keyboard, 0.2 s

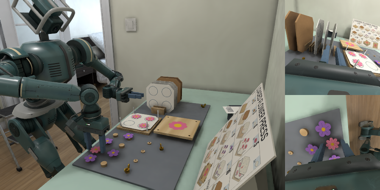R -190 443 691, 0 100 0, -91 0 42, 52. L -26 388 1088, 90 -1 -43, -43 -1 -90, 19. Base. Camera 1232, -1 33 94, 100 4 0

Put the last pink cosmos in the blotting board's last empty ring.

R> s1 x10
